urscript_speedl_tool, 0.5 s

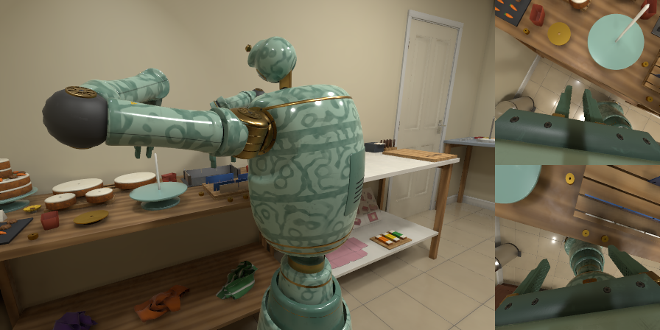R -100 191 903, 0 100 0, 58 0 82, 110. L -323 115 695, -32 92 23, 75 10 66, 22. Base. Camera 1222, -1 22 97, 100 3 0

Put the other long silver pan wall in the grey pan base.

speedl(in_tool([0.000, 0.072, 0.031, 0.00, 0.00, -0.48]), a=5) # right
rq_move(112) # right
speedl(in_tool([0.000, 0.000, 0.000, 0.00, 0.00, 0.00]), a=5) # left
rq_move(205) # left
set_base([0.000, 0.000, 0.000])
